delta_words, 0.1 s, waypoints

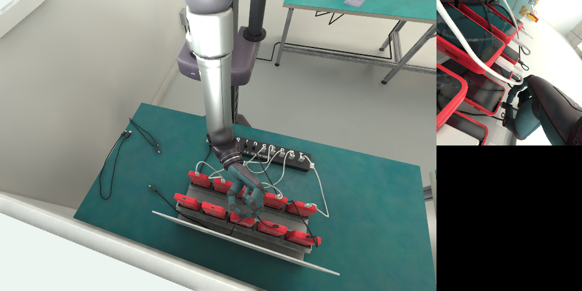R 34 545 66, -26 11 -96, 97 1 -26, 1, tips 16 34 107, 21 56 109, 7 45 62, -10 44 56, -22 41 51. Base. Camera 754, -5 89 45, 100 6 0

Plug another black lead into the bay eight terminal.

R right 0 tipaway 0 close 1t503511494i500488493m500500500r500499501l501499501 B500499500
